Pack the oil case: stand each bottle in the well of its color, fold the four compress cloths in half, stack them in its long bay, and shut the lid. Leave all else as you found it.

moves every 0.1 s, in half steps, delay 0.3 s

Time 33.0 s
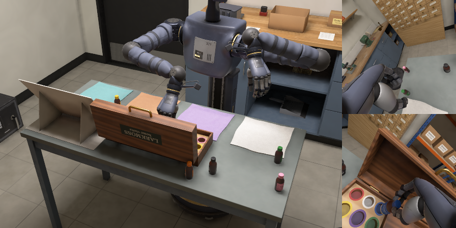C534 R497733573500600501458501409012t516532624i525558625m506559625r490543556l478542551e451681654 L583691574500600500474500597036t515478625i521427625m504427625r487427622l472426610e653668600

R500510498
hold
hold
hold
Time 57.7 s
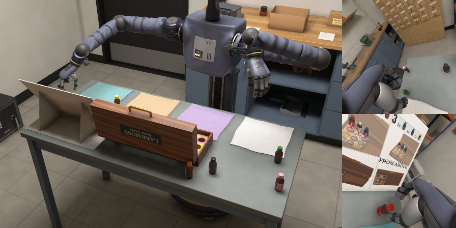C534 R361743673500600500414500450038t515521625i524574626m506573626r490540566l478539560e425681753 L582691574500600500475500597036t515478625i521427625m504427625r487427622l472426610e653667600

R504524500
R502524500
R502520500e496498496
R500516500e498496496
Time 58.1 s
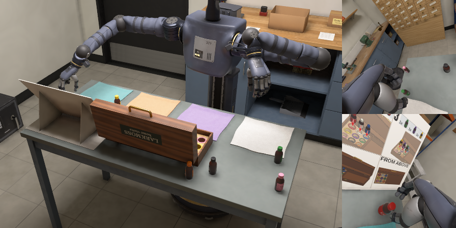C534 R362745674499600500414500450038t515521625i524574626m506573626r490540566l478539560e425681753 L582691574500600500475500597036t515478625i521427625m504427625r487427622l472426610e653667600

R500510500
R500508502
R500504500
hold
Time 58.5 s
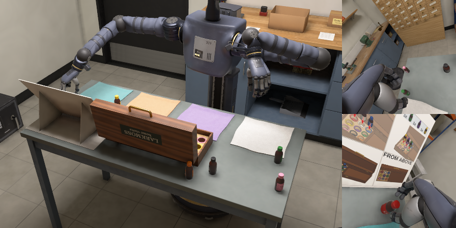C534 R362750673500600500414499450038t515521625i524574626m506573626r490540566l478539560e424681752 L582690574500600500475500597036t515478625i521427625m504427625r487427622l472426610e653667600

hold
Rt500506500i500494500m500495500
Ri500493500m500494500
Rt500506500i500493500m500494500
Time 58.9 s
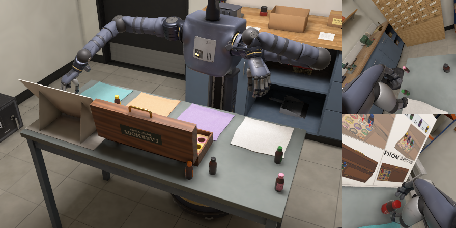C534 R362751674500600500414500450038t515521625i524574626m506573626r490540566l478539560e424682752 L582691574500600500475500597036t515478625i521427625m504427625r487427622l472426610e653667600

Rt500506499i500493499m500494499
Rt500505500i500493500m500494500
Rt500504500i500494500m500494500
Rt500503500i500494500m500495500
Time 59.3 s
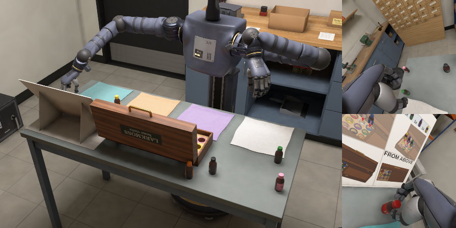C534 R362751674500600500414500450025t515527625i524566626m506567626r490540566l478539560e424682752 L582691574500600500474500597036t515478625i521427625m504427625r487427622l472426610e653667600

Rt500499500i500498500m500494500
Rt500502499i499497499m500499499
Rt501509497i499495498m500497498r500500499l501500499
Rt501517495i499493497m500495497r500500497l501500497
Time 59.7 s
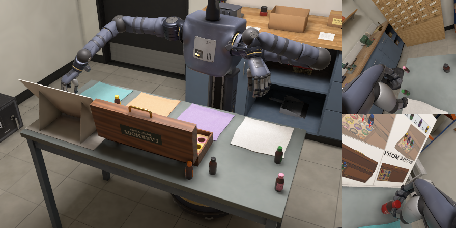C534 R362751674500600500414500450016t515530625i524560626m506561626r490540566l478539560e424682752 L582691574500600500474500597036t515478625i521427625m504427625r487427622l472426610e653667600

Rt501515496
Rr500500497
Ri498493498r500500497l501500498
Rl501500498
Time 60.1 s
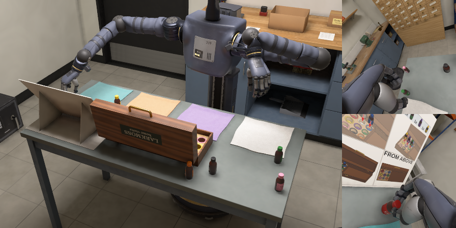C534 R362751674500600500414500450014t515531624i524559625m506560625r490540564l479539558e424682752 L582691574500600500475500597036t515478625i521427625m504427625r487427622l472426610e653667600

Rt502514496m500494497r500500497l500500498
Rr500500497l500500498
Rl500500498
Rr500501498l500501498
hold
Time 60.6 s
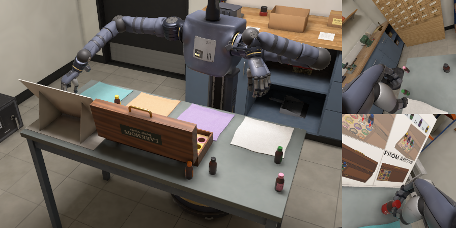C534 R362751674500600500414500450014t515531624i524560626m506560625r490540561l479539555e424682752 L582691574500600500475500597036t515478625i521427625m504427625r487427622l472426610e653667600

R500494500
R500486500r500501499l500501499
R500476500
R502466502
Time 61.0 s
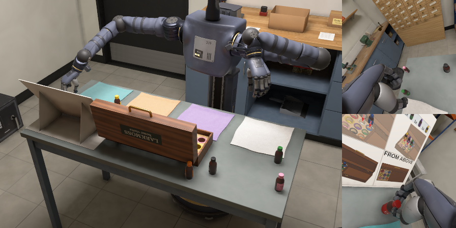C534 R362751674500600500414500450014t515531624i524560626m507560625r490541558l479540553e424682752 L582691574500600500475500597036t515478625i521427625m504427625r487427622l472426610e653667600

R502456502r499501499l500501499
R500446500
R500436498
R504428496t502516495i498491497m499492497r500501499
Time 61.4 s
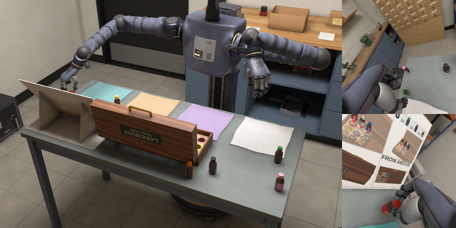C534 R362745674500600500414500450014t515531624i524560626m507560625r490541557l478541552e425681753 L582691574500600500474500597036t515478625i521427625m504427625r487427622l472426610e653667600

R523428488500496498500t502517495i498490497
R546436477500494498500
R567460467500492500500
R579482460500490500500
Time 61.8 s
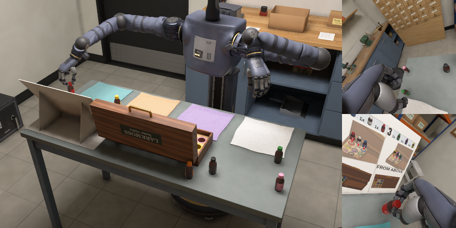C534 R363731673500600500414500450013t515531624i524559626m506560625r490542556l478542551e425679755 L582691574500600500474500597036t515478625i521427625m504427625r487427622l472426610e653667600

R583496456502488500500
R585498454502488500500
R585498454500488498500
R585498456500488498500
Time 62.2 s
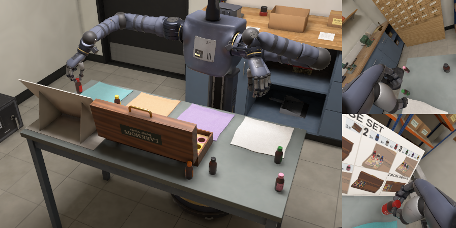C534 R378724666500600500417500444013t515531624i524559626m506560625r490543556l478542551e426678756 L582691574500600500474500597036t515478625i521427625m504427625r487427622l472426610e653667600

R585498456500488498500e490494477 Le500502500
R585496456500488500500
R583496454500488500500
R585498454500488498500
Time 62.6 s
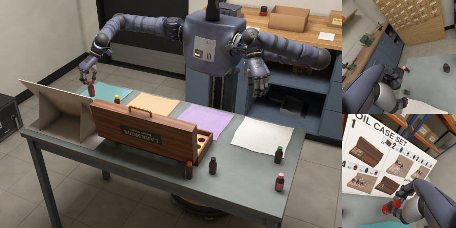C534 R396723656500600500423500437013t515531624i524559626m506560625r490543556l478542551e425678753 L582691574500600500474500597036t515478625i521427625m504427625r487427622l472426610e653667600

R585498456500488498500
R585498456500488500500
R585498456500488500500
R585498456500488500500
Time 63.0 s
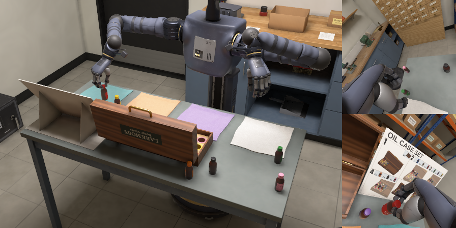C534 R414723646500600500428500430013t515531624i524559626m506560625r490543556l478542551e422678745 L582691574500600500474500597036t515478625i521427625m504427625r487427622l472426610e653667600

R583498454500488498500e487496431
R583498454500488498500e493492425
R583500454500488500500
R584500452500488500500
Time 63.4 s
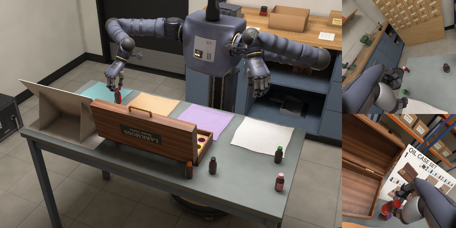C534 R433722637500600500435500424013t515531624i524559626m506560625r490543556l478542551e419678733 L582691574500600500474500597036t515478625i521427625m504427625r487427622l472426610e653667600

R584502452500488500500
R582502452500490500500
R582502452500490500500
R582504450498490500500
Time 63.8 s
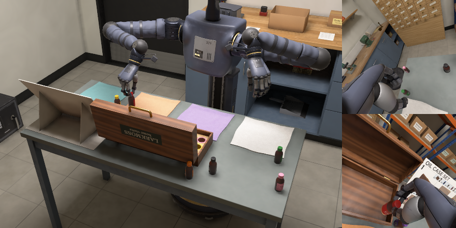C534 R451722626500600500442500419013t515531624i524559626m506560625r490543556l478542551e418678715 L582691574500600500474500597036t515478625i521427625m504427625r487427622l472426610e653667600

R582504450498490500500
R580504450500490498500
R580506448500490498500
R580506448500490500500
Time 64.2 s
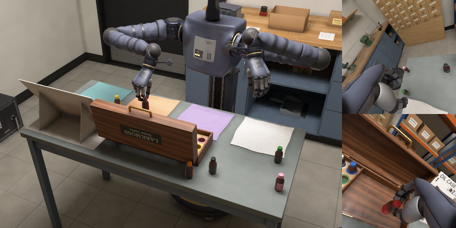C534 R469723616500600500448500414013t515532624i524559626m506560625r490543556l478542551e422678695 L582691574500600500474500597036t515478625i521427625m504427625r487427622l472426610e653667600

R580506450500490500500
R580506450498490500500
R580506448498490500500
R580506448498490500500
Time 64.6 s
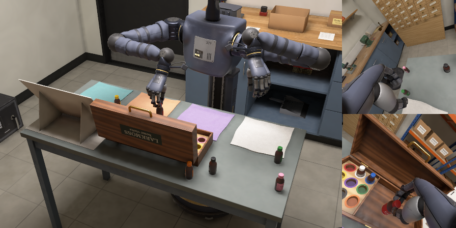C534 R486725604500600501455501411013t515532624i524559626m506560625r490543556l478542551e430679676 L582691574500600500474500597036t515478625i521427625m504427625r487427622l472426610e653667600

R580506448500490500500
R580506450500490500500
R578506449498490500500
R574506447498490500500
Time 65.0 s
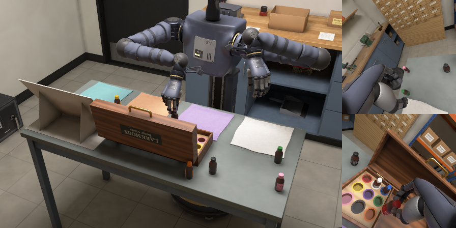C534 R504726593500600500462500408013t515532624i524559626m506560625r490543556l478542551e442679661 L582691574500600500474500597036t515478625i521427625m504427625r487427622l472426610e653667600

R558506444498492500500
R540506439498494498500
R517506437
R496508438500498500500
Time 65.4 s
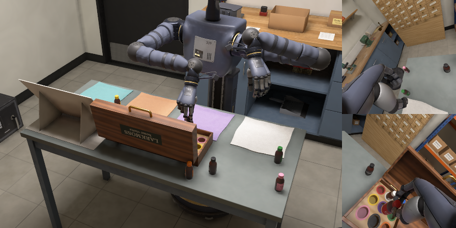C534 R520728581500600500469500405013t515532624i524559626m506560625r490543556l478542551e457679650 L583691574500600500474500597036t515478625i521427625m504427625r487427622l472426610e653667600

R486510445
R485512453
R486518467
R491526479
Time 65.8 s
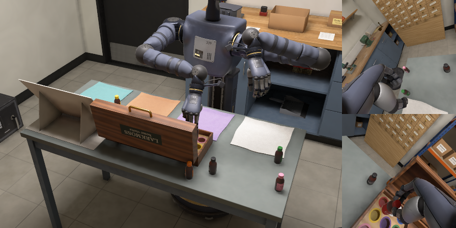C534 R523729568500600501471501404013t515532624i524559626m506560625r490543556l478542551e467680644 L582691574500600500474500597036t515478625i521427625m504427625r487427622l472426610e653667600

R495526490498500500500
R498522496
R500516500
R500512500
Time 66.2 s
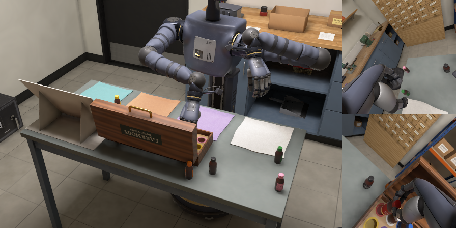C534 R521734561500600501471501404013t515532624i524559626m506560625r490543556l478542551e471682643 L583691574500600500475500597036t515478625i521427625m504427625r487427622l472426610e653667600

hold
hold
hold
R500502502
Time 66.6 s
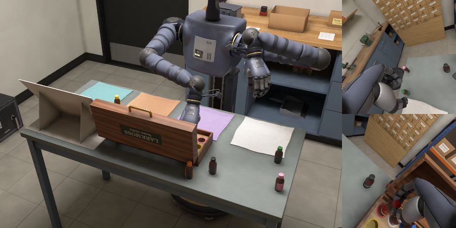C534 R521738561500600500471500404013t515532624i524559626m506560625r490543556l478542551e471684643 L583691574500600500475500597036t515478625i521427625m504427625r487427622l472426610e653667600

R500504500
R502510500
R504514500
R502516500
R500518500
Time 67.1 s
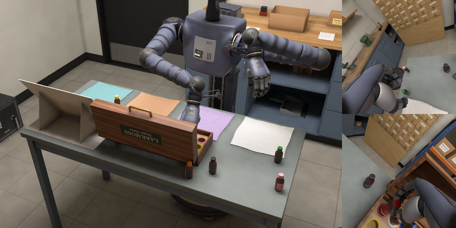C534 R521738561500600500471500404013t515532624i524559626m506560625r490543556l478542551e471684643 L582691574500600500474500597036t515478625i521427625m504427625r487427622l472426610e653667600

R500520502t501517495i498490496m500493497
R502520502
R500518500e502520502
R500516500e502518502
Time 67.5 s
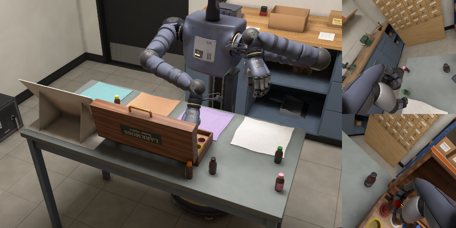C534 R521742561500600500471500404013t515532624i524559626m506560625r490543556l478542551e472686643 L583691574500600500474500597036t515478625i521427625m504427625r487427622l472426610e653667600

R500514500
R500510500
R500508502
hold
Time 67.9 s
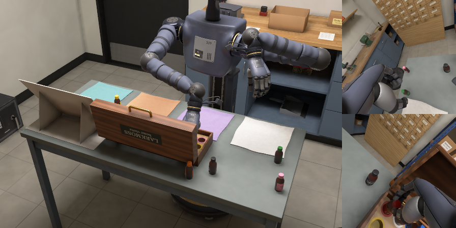C534 R521746561500600500471500404013t515531624i524559625m506560625r490543556l478542551e472690643 L582691574500600500475500597036t515478625i521427625m504427625r487427622l472426610e653667600

R498502500
hold
R500500500
hold
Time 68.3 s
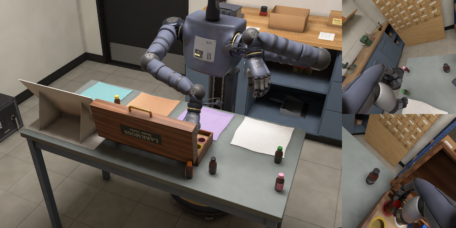C534 R521748561500600500471500404013t515531624i524559625m506560625r490543556l478542551e473690643 L582691574500600500475500597036t515478625i521427625m504427625r487427622l472426610e653667600

Rt501513496i499493498m500495498
Rt500504499i500498499m500498499
Rt500499500i500501500m500501500
Rt500498500i499502500m500502500
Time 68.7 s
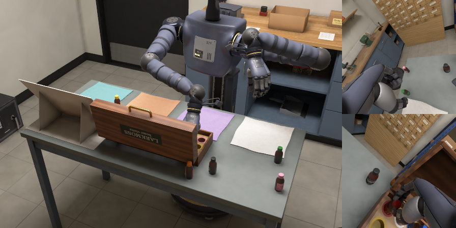C534 R521748561500600500471500404013t515531624i524559625m506560625r490543556l478542551e473691643 L582691574500600500475500597036t515478625i521427625m504427625r487427622l472426610e653667600

Rt500497500i499503500m500503500
Rt500496500i500504500m500504500
Rt500493500i500509500m500508500r500500503l501498503
Rt501495500r500499504l500499503
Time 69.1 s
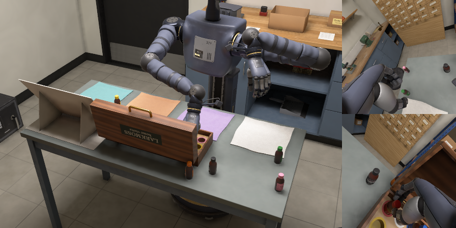C534 R521748561500600500471500404018t514529625i524561626m506562626r490543556l478542551e473691643 L582691574500600500474500597036t515478625i521427625m504427625r487427622l472426610e653667600

Rt501498500r500498507l501498505
Rr500499504l500499503
Rr500501504
Rr500500502l500500502
